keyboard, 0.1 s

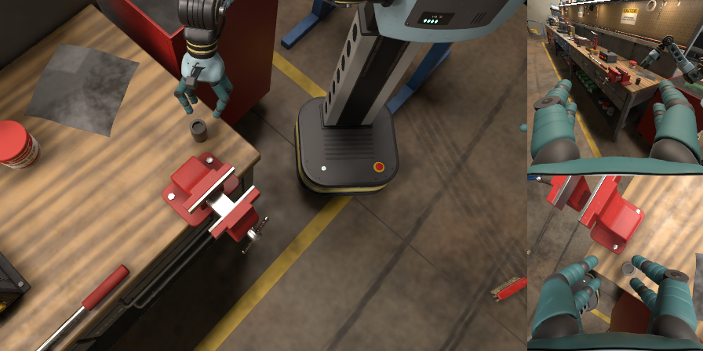R -102 813 432, -3 91 -41, -98 4 17, 43, tips 19 -30 131, 19 30 131, -19 30 131, -19 -30 131. L 548 703 272, -99 10 -14, -16 -19 97, 112, tips 19 66 131, 19 -66 131, -19 -66 131, -19 66 131. Camera 1910, 3 95 31, 100 -3 0

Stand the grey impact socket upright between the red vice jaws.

R> a5 f16 w1 i2 e2
